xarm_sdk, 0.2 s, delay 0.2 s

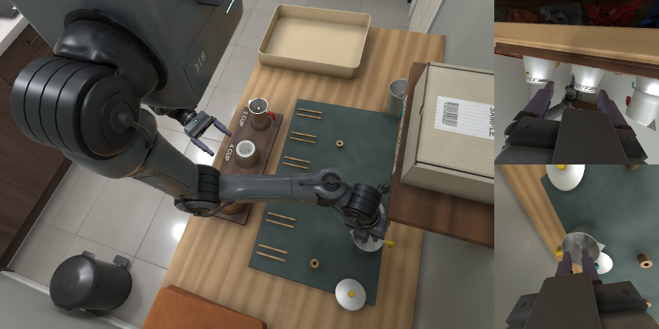R 469 -112 118, 30 0 -95, -94 17 -29, 22. L -56 62 73, 91 -32 -28, 33 94 0, 84. Base. Camera 325 -371 970, -26 38 -89, 93 33 -13
right.set_servo_cartesian([469.3, -112.0, 117.5, -163.0, 3.0, -99.5])
right.set_gripper_position(198)
left.set_servo_cartesian([-56.0, 61.6, 73.4, -179.8, 73.9, 160.8])
left.set_gripper_position(758)
base.move(0.0, 0.0, 0.0)

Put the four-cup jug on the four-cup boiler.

right.set_servo_cartesian([467.5, -114.1, 110.8, -168.7, 2.3, -99.7])
left.set_servo_cartesian([-56.0, 61.7, 73.4, -179.9, 73.9, 160.7])
base.move(0.0, 0.2, 0.0)
